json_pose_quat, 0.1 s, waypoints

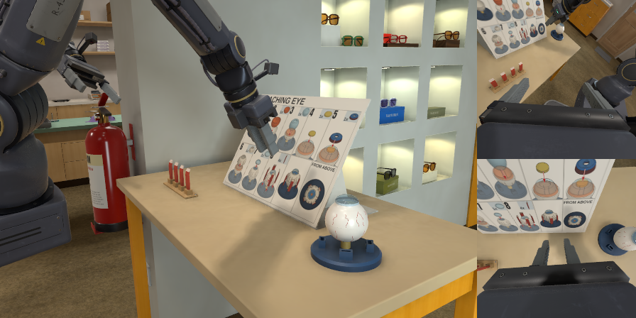R 500 -403 949, 45 -13 -88, -28 -96 0, 30. L 370 31 1071, 1 -82 -57, -92 -23 31, 110. Base. Camera -157 -869 1103, 75 63 -22, 63 -77 -3
{"right": {"position": [0.500, -0.403, 0.949], "rotation": [0.032, 0.961, -0.139, 0.239], "gripper": 0.030}, "left": {"position": [0.370, 0.031, 1.071], "rotation": [0.385, 0.739, -0.486, 0.262], "gripper": 0.110}, "base": [0.000, 0.000, 0.000]}

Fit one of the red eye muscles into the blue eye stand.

{"right": {"position": [0.504, -0.375, 0.947], "rotation": [0.029, 0.964, -0.142, 0.224]}, "left": {"rotation": [0.385, 0.739, -0.487, 0.262]}}
